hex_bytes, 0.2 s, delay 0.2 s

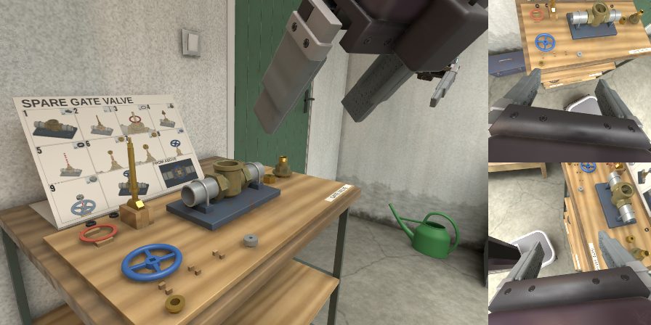R 355 9 628, -57 73 -37, -71 -21 68, 94. L 66 17 252, -32 73 61, 86 -4 50, 94. Base. Camera 297, 0 26 96, 100 -2 0

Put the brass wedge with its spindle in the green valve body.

80E8288238067FC80400080A7D38237FC7FA7FC000A6A8536F3
